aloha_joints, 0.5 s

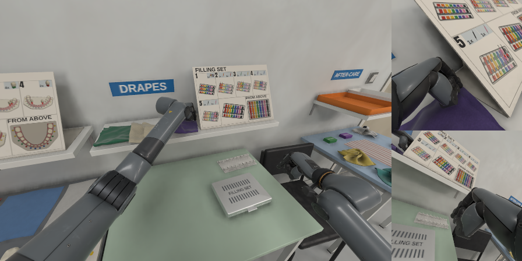R joints -12 49 6 128 31 -37 32, 566 -344 1040, 56 20 -80, 82 -3 57, 0, tips 24 43 81, 23 47 124, 6 44 75, -13 40 67. L joints 69 11 -19 52 33 -49 21, 838 11 1125, 31 -37 -88, -90 18 -39, 0, tips 23 -44 81, 23 -46 123, 6 -44 75, -13 -40 67. Torso joints 672. Base. Head 0 30. Camera 140 0 1452, 87 0 -50, 0 -100 0
[1.204, 0.199, -0.334, 0.909, 0.574, -0.861, 0.364, 0.00, 0.023, -0.044, 0.081, 0.023, -0.046, 0.123, 0.006, -0.044, 0.075, -0.013, -0.040, 0.067, -0.211, 0.849, 0.108, 2.238, 0.549, -0.653, 0.563, 0.00, 0.024, 0.043, 0.081, 0.023, 0.047, 0.124, 0.006, 0.044, 0.075, -0.013, 0.040, 0.067, 0.672, 0.000, 0.000, 0.000, 0.001, 0.522]

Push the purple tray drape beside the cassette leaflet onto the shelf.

[1.214, 0.198, -0.334, 0.891, 0.581, -0.855, 0.357, 0.00, 0.024, -0.044, 0.080, 0.023, -0.038, 0.120, 0.006, -0.044, 0.076, -0.013, -0.040, 0.067, -0.209, 0.849, 0.106, 2.237, 0.549, -0.653, 0.563, 0.00, 0.023, 0.044, 0.081, 0.023, 0.048, 0.124, 0.006, 0.044, 0.075, -0.013, 0.040, 0.068, 0.672, 0.000, 0.000, 0.000, 0.001, 0.522]
